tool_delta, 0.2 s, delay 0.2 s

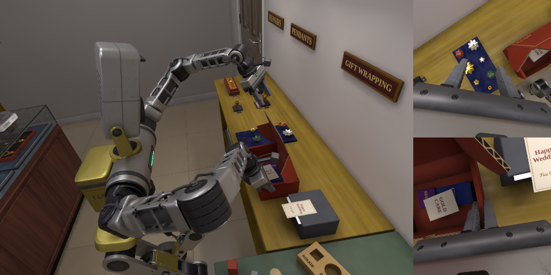R 128 663 558, 50 87 6, 11 1 -99, 9. L 170 493 882, 45 88 -13, -58 18 -79, 56. Base. Camera 728, -9 60 80, 99 14 0

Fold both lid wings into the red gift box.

R507505504499500501497 L500500500
